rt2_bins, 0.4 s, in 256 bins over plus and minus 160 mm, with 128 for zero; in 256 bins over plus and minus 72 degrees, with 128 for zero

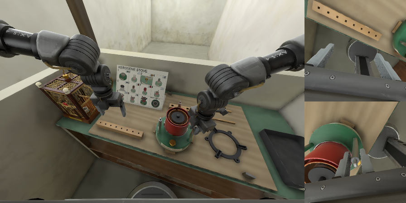R 385 -208 197, 0 0 -100, -94 -34 0, 23. L 440 189 260, 0 0 -100, -8 -100 0, 97. Base. Head 0 45. Camera 131 0 652, 70 0 -71, 0 -100 0

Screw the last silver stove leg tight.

0 128 128 128 128 128 217 202 128 128 128 128 128 128 31 128 128 128 128 128
